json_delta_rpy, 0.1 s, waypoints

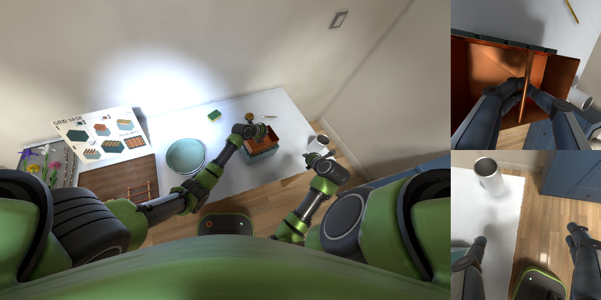R 381 -448 217, 19 -49 -85, -86 -49 9, 126, tips 0 -75 146, 12 74 147, -12 74 147. L 574 -212 173, 21 -35 -91, 41 -82 41, 0, tips 0 3 144, 12 -2 146, -12 -2 146. Base. Camera 98 -2 909, 48 0 -88, 0 -100 0

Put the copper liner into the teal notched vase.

{"right": {"position": {"x": -0.1, "y": 0.9, "z": 0.4}, "rotation": {"roll": 0.1, "pitch": 0.0, "yaw": 0.2}, "index": {"index_x": 0.0, "index_y": -0.1, "index_z": 0.0}, "middle": {"middle_x": 0.0, "middle_y": -0.1, "middle_z": 0.0}}, "left": {"position": {"x": 0.1, "y": 0.1, "z": -4.6}, "rotation": {"roll": -0.1, "pitch": 0.1, "yaw": -0.2}, "thumb": {"thumb_x": 0.0, "thumb_y": -13.2, "thumb_z": -7.6}, "index": {"index_x": 0.0, "index_y": 10.6, "index_z": -5.4}, "middle": {"middle_x": 0.0, "middle_y": 10.5, "middle_z": -5.3}}, "base": {"forward": -0.4, "left": 0.0, "turn_left": 0.0}}
